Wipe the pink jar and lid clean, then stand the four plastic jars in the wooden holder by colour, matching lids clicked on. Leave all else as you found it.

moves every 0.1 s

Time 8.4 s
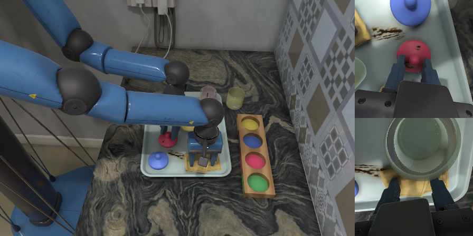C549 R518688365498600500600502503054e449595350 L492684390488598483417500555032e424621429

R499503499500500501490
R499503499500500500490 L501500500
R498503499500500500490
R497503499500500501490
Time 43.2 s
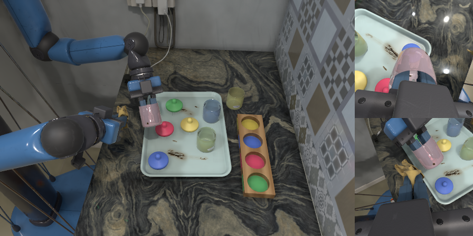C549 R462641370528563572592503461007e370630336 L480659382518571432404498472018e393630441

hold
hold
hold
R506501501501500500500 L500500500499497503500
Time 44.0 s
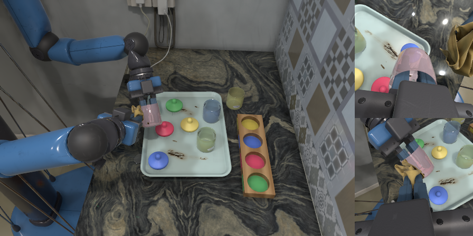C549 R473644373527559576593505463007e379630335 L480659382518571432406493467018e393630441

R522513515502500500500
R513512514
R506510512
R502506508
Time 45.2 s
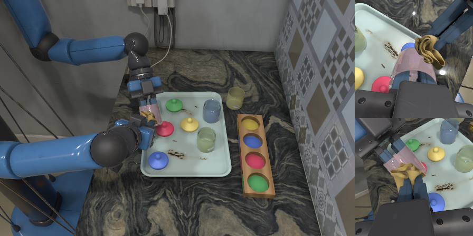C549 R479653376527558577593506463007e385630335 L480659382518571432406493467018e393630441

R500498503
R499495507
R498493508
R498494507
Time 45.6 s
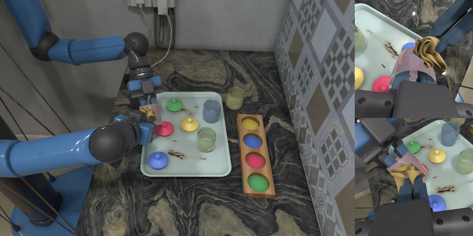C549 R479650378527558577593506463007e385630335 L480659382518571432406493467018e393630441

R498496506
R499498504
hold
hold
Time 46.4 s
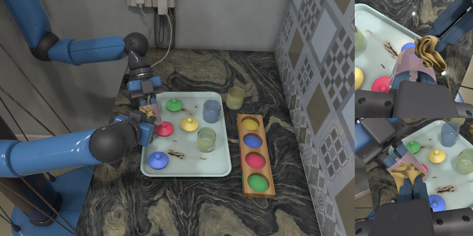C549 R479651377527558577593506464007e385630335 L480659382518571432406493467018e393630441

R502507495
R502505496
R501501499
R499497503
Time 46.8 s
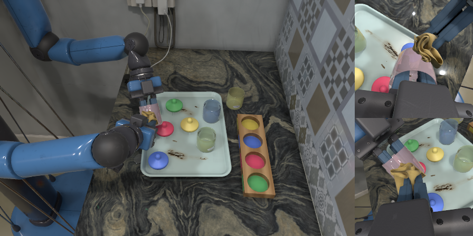C549 R480652376527558577593506463007e385630335 L480659382518571432406493467018e393630441

R498494507
R498494508
R498495507
R498496505
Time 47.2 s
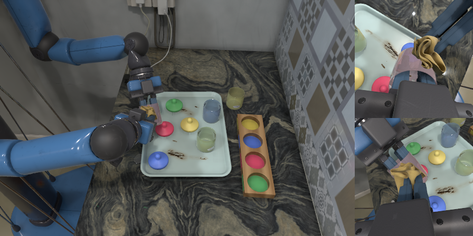C549 R479650379527558577593506463007e385630335 L480659382518571432406493467018e393630441

R499500502
R500504498
R500506496
R500508494
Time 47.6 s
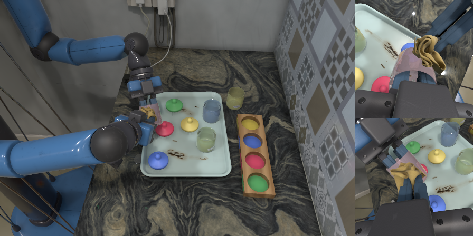C549 R479651378527558577593506463007e385630335 L480659382518571432406493467018e393630441

R500507495
R500505497
R499502500
R498498503
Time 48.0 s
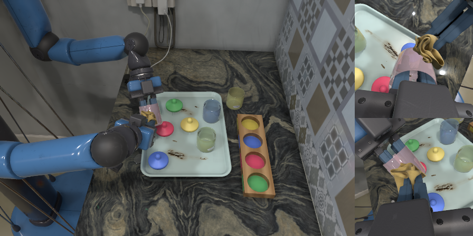C549 R479652376527558577593506463007e385630335 L480659382518571432406493467018e393630441

R497495506
R497494508
R498495507
R498496505
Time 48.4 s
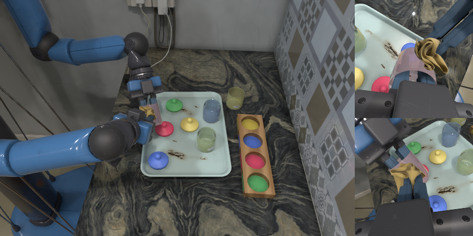C549 R479650379527558577593505463007e384630335 L480659382518571432406493467018e393630441

R499500502
R501504498
R502506495
R502507494
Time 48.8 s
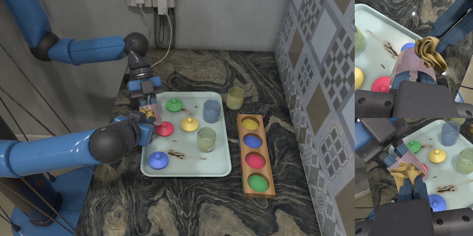C549 R479651377527558577593506463007e384630335 L480659382518571432406493467018e393630441

R502506495
R502505497
R500501500
R499498503
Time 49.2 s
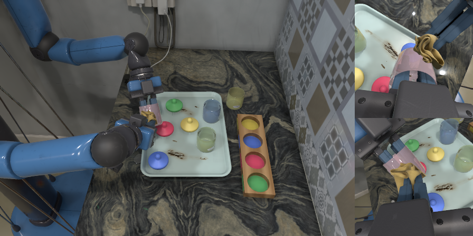C549 R480652376527558577593506463007e385630335 L480659382518571432406493467018e393630441

R499495506
R499493508
R499494507
R499496505
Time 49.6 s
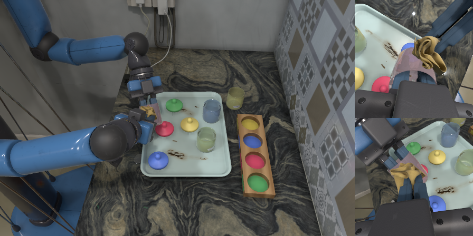C549 R479650379527558577593506463007e385630335 L480659382518571432406493467018e393630441

R500499502
R501503499
R501506496
R502508494
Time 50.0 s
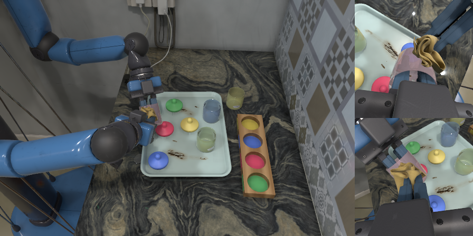C549 R480651378527558577593506464007e385630335 L480659382518571432406493467018e393630441

R501507495
R501505496
R499502500
R498498504
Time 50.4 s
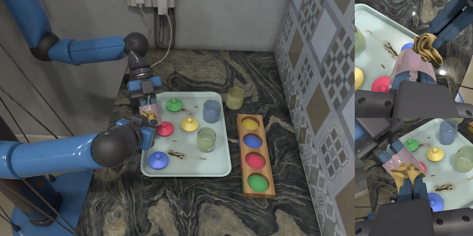C549 R480652376527558577593506463007e385630335 L480659382518571432406493467018e393630441

R497495506
R497494508
R497495507
R497496505
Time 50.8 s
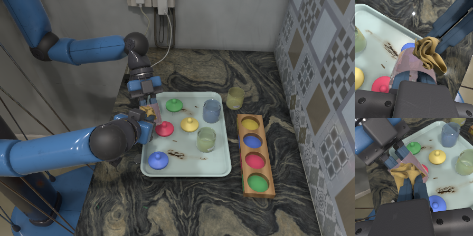C549 R479650379527558577593505463007e385630335 L480659382518571432406493467018e393630441

R497496501
R496494496
R490490489500500500500
R483486485499500500500
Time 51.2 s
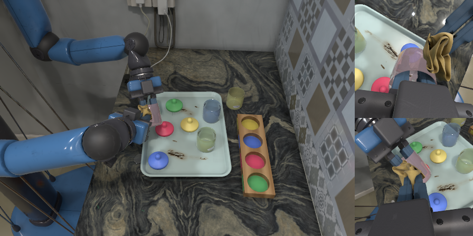C549 R476646376527558577593506463007e383630335 L480659382518571432406493468018e393630441

R472485484497501500500
R465487486496502500500
R471491490496501500500
R482494494
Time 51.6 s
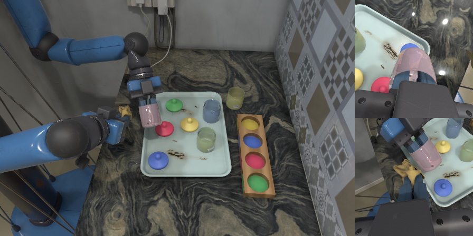C549 R463641371528562573592503461007e372630336 L480659382518571432406493468018e393630441

R492497497499500501500
hold
R501500500500500500500
hold
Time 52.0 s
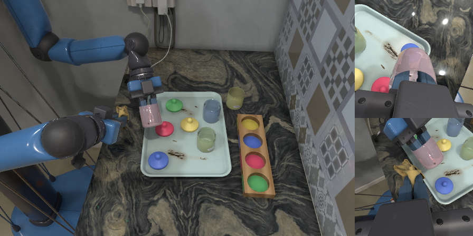C549 R462641370528563572592504461007e370630336 L480659382518571432406493468018e393630441

R499500500
hold
hold
hold
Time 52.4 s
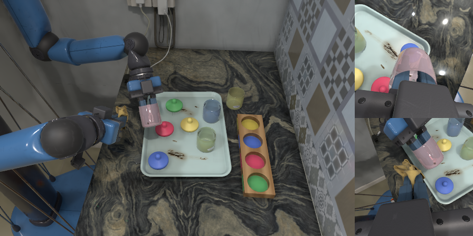C549 R462641370528563573592504461007e370630336 L480659382518571432406493468018e393630441

hold
hold
hold
hold
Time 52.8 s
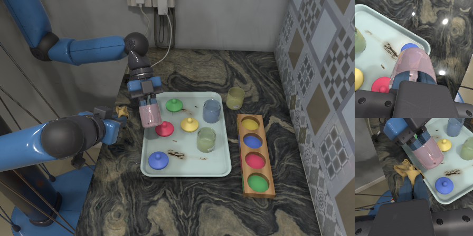C549 R462641370528563573592504461007e370630336 L480659382518571432406493468018e393630441

hold
hold
hold
hold
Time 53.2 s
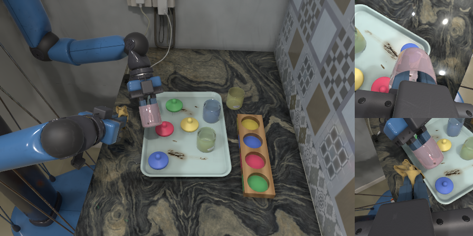C549 R462641370528563573592504461007e370630336 L480659382518571432406493468018e393630441

hold
hold
hold
hold
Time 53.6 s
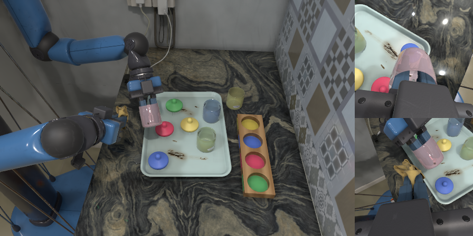C549 R462641370528563573592504461007e370630336 L480659382518571432406493468018e393630441

hold
hold
hold
hold
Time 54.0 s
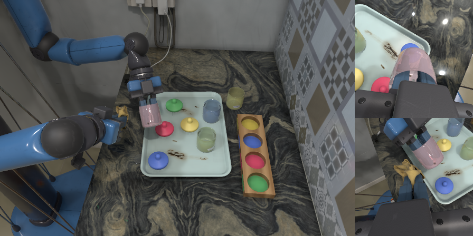C549 R462641370528563573592504461007e370630336 L480659382518571432406493468018e393630441

hold
hold
hold
hold
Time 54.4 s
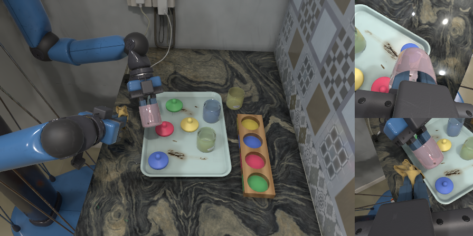C549 R462641370528563573592504461007e370630336 L480659382518571432406493468018e393630441

hold
hold
hold
R506501502501500500500
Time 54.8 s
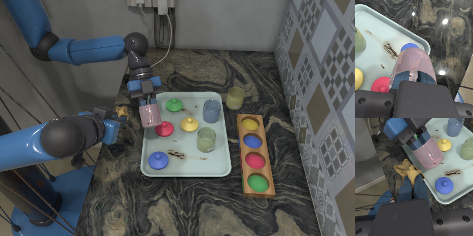C549 R462641370528563573592504461007e370630336 L480659382518571432406493468018e393630441

R513503503
R523505505503499500500
R531508507504498500500
R530511511503499500500
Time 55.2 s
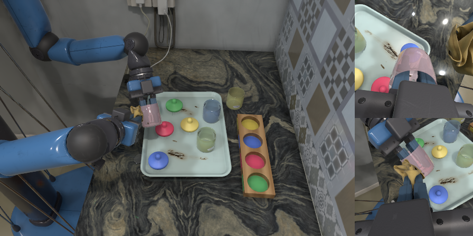C549 R473644373527559576593505463007e379630335 L480659382518571432406493468018e393630441

R523513514502500500500
R514512514501500499500
R506510512
R502506508
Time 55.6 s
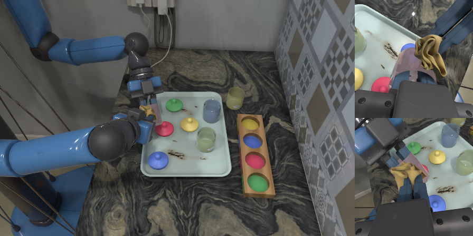C549 R479649378527558577593505464007e385630335 L480659382518571432406493468018e393630441

R501504504
R501504500
R501505498
R501507496
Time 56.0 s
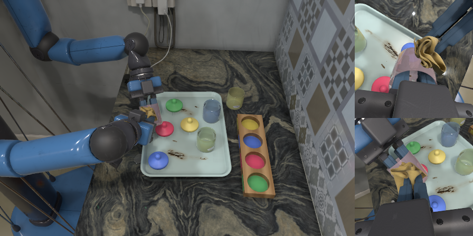C549 R479651378527558577593505463007e385630335 L480659382518571432406493467018e393630441

R500508494
R500507495
R500505497
R500502500500500500500
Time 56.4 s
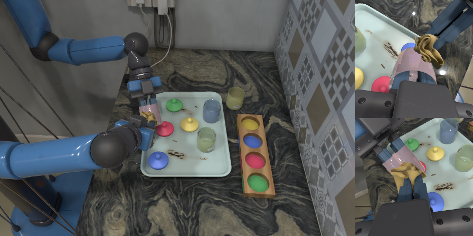C549 R479653376527558577593505463007e385630335 L480659382518571432406493467018e393630441

R499498503
R498495506
R498493508
R498494507
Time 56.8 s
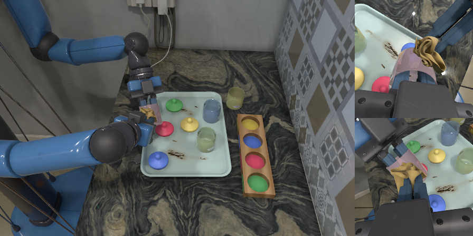C549 R479651378527558577593505463007e384630335 L480659382518571432406493467018e393630441

R499496505
R500500502
R501503499
R503505496
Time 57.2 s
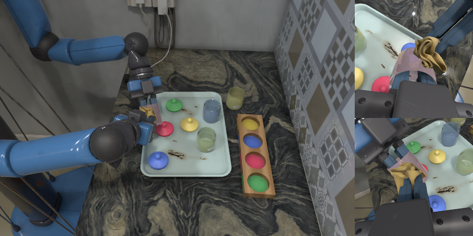C549 R479651378527558577593505464007e385630335 L480659382518571432406493467018e393630441

R503507494
R502507495
R502505497
R501501500
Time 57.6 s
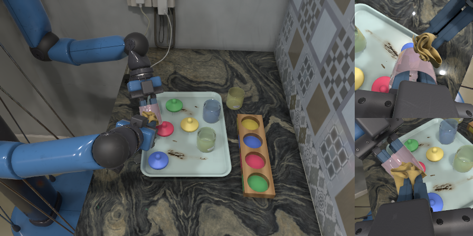C549 R480653376527558577593505464007e385630335 L480659382518571432406493467018e393630441

R499497503
R498495506
R498494508
R498494507
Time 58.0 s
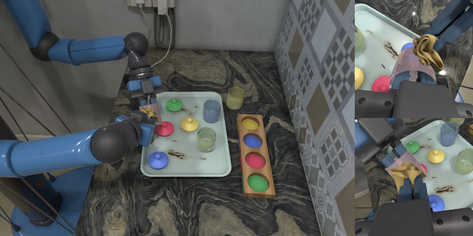C549 R480650378527558577593505463007e385630335 L480659382518571432406493467018e393630441

R498496505
R498500502
R499503499
R500505497
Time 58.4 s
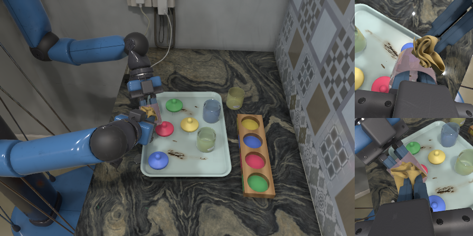C549 R479650378527558577593505464007e385630335 L480659382518571432406493467018e393630441

R500506497
hold
R500502500
hold
